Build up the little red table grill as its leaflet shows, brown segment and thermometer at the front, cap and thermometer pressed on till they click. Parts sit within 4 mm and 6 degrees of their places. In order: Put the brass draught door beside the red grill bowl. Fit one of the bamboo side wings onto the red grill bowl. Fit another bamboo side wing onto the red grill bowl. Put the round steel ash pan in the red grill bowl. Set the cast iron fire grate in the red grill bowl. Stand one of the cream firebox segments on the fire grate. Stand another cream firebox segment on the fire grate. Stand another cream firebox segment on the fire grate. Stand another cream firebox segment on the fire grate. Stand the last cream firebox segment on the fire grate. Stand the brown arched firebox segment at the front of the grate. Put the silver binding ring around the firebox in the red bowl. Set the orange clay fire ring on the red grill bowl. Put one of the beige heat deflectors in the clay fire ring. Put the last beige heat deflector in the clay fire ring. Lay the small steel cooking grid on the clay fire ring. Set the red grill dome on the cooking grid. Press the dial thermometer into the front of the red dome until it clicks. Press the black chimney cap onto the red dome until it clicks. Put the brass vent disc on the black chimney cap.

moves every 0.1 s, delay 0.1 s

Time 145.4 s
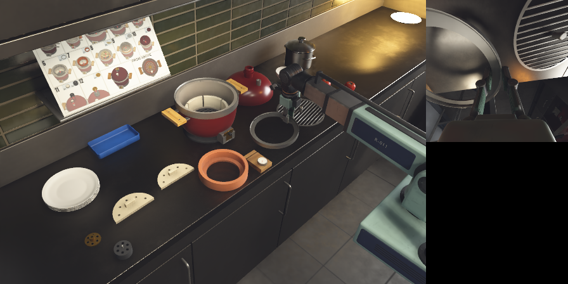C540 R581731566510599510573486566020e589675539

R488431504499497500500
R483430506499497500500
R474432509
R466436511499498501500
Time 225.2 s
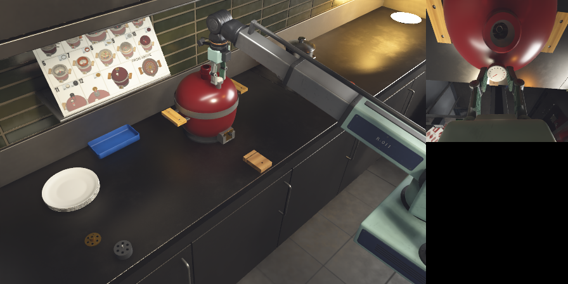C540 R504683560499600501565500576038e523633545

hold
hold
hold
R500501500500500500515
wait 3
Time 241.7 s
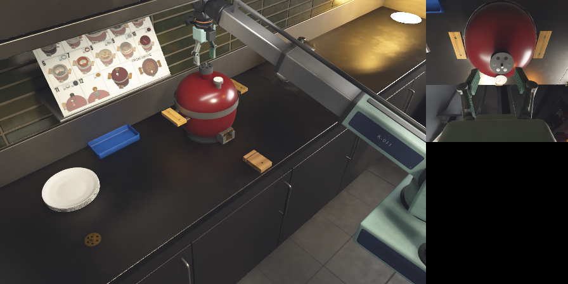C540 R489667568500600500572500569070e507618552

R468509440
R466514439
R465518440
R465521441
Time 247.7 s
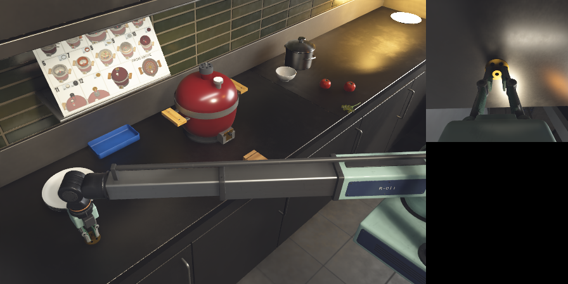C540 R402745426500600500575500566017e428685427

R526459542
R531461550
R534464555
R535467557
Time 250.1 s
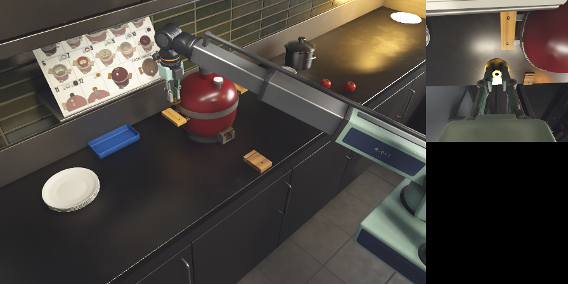C540 R465681530500600500575500567017e487630519

R536471558
R537472558
R538473558
R538475558
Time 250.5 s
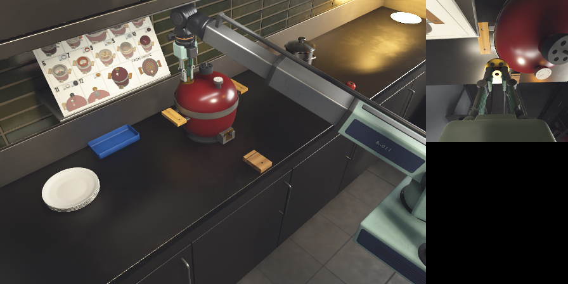C540 R477671549500600500575500567017e497621536

R537477557
R533484550
R527492540
R517503526
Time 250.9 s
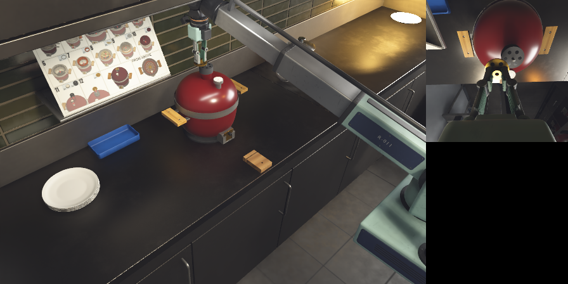C540 R488664567500600500575500567017e507614553

R508511513
R503513505
R501511502
hold
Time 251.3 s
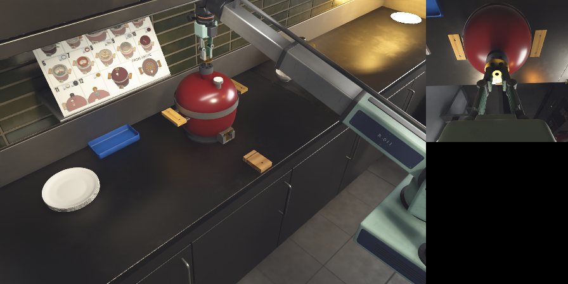C540 R493666574500600500575500567017e511616558

hold
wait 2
R500500499
R499501499
R499503499
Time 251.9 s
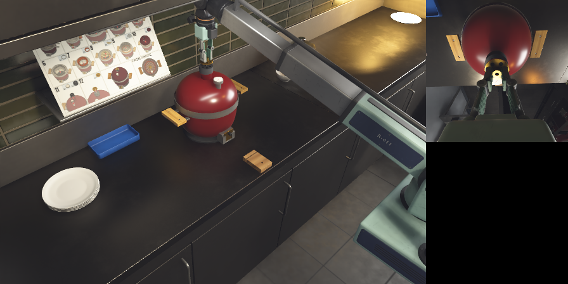C540 R493667574500600500575500567017e511618559

R499505500500499500500
R500506500
R500507500
R500507500
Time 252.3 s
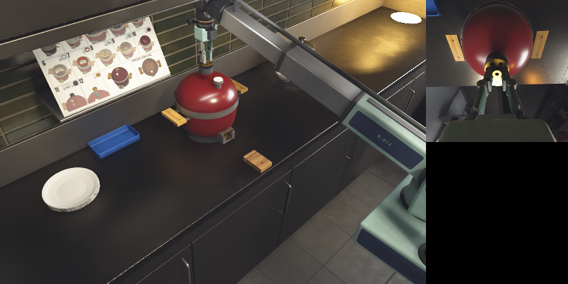C540 R493669574500600500574500567017e511619558

R500507500
R500507500
R500507500
R500507500
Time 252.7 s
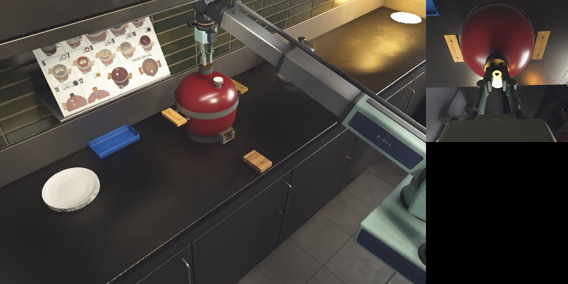C540 R493671574500600500574500567017e511621558

R500507500
R500507500
R499500500
R500500500
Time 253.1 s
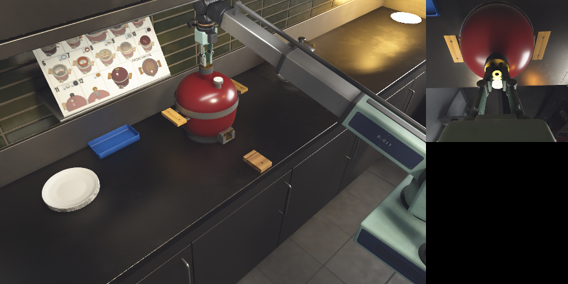C540 R493672574500600500574500567017e511622558

hold
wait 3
R500500500500500500514
hold
hold
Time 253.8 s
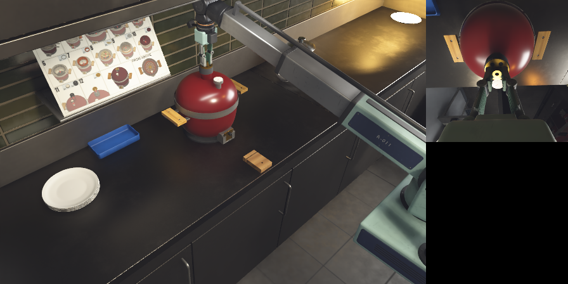C540 R493672574500600500574500567017e511622558

hold
hold
R500495500
R500488500
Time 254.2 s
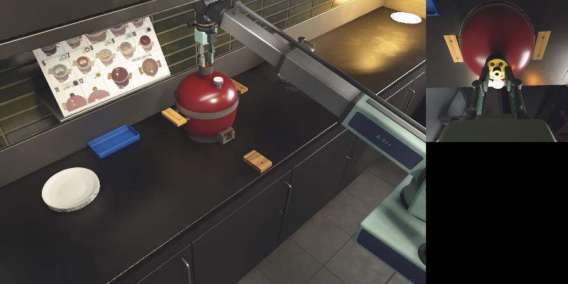C540 R493672574500600500574500567031e511621558

R502479498
R505473495501500501500
R514474485503500503500
R524480472505500505540
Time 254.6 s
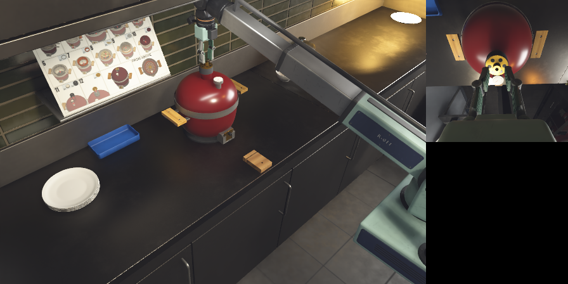C540 R493666573500600500574500567031e511617558

R535491460506500506540
R542500452507500506540
R546506449507500506535
R548510447506500506500
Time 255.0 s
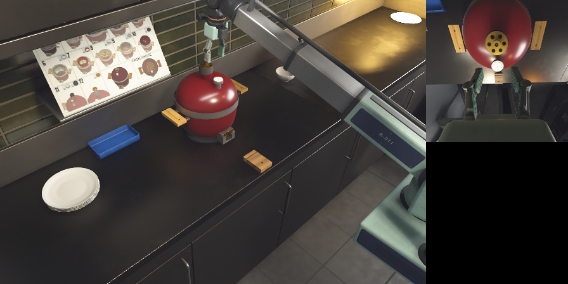C540 R504662560493599507574500567079e529615539

R546510449506500505500
R544509451505501504500
R536507459504501503500
R527504469502500502500
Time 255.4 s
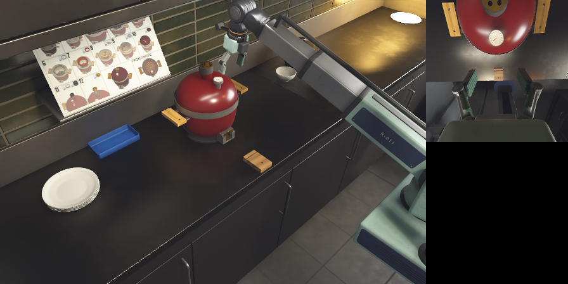C540 R518665546488598513574500567079e543618524

R518502481
R510500489
hold
hold
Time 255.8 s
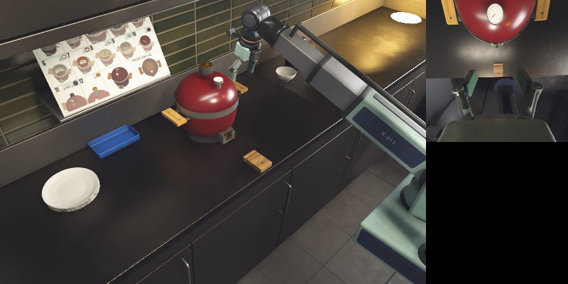C540 R525666538486598515574500567079e552620515

hold
hold
hold
hold
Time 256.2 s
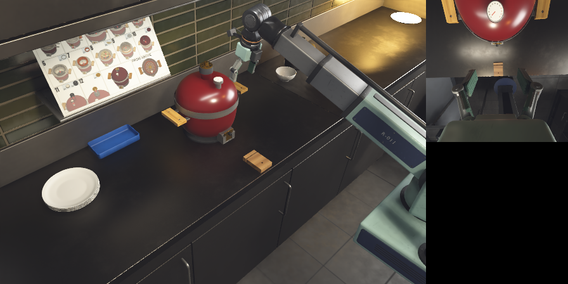C540 R525666537486598515574500567079e552620515

hold
hold
hold
hold
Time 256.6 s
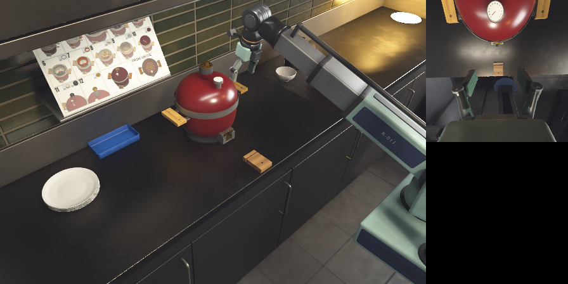C540 R525666537486598515574500567079e552620515

done
